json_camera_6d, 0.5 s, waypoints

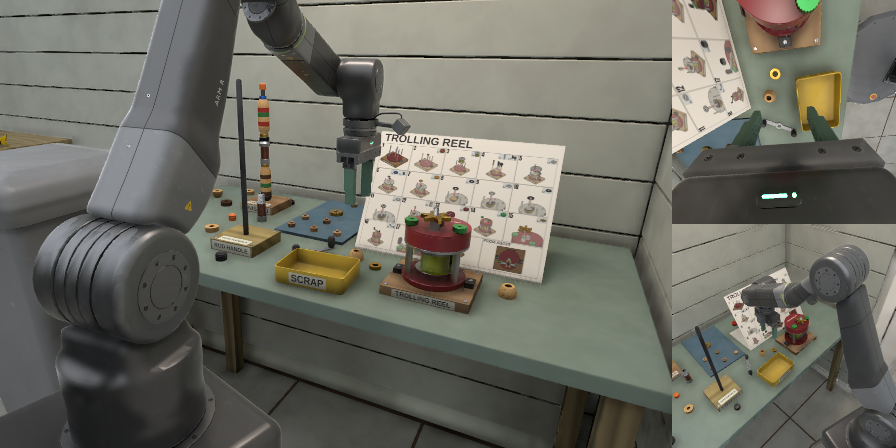R 45 -60 939, -2 94 33, -46 29 -84, 65. Base. Camera 417, 2 -94 -33
{"arm": {"position": [0.045, -0.060, 0.939], "rotation": [0.886, 0.168, -0.431, -0.463, 0.288, -0.839], "gripper": 0.065}, "base": [0.000, 0.000, 0.000]}

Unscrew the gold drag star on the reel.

{"arm": {"position": [0.135, -0.060, 0.861], "rotation": [0.450, 0.306, -0.839, -0.893, 0.134, -0.430], "gripper": 0.065}, "base": [0.000, 0.000, 0.000]}
